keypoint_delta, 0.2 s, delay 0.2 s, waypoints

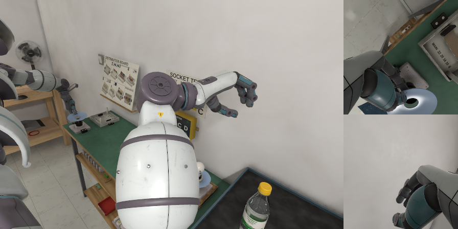R 197 210 489, 72 65 25, 62 -76 20, 25, tips 21 35 153, 30 80 155, 6 81 155. L -703 672 1296, 59 31 -74, 19 -95 -24, 0, tips 21 -49 153, 33 -66 155, 8 -67 153. Base. Camera 772, 2 45 89, 100 -4 0

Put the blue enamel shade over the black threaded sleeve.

R500499500496504499502498502t500499501i500500500m500499500 L500514501500502500500502500t501487495i499507497m500504498 B500500500
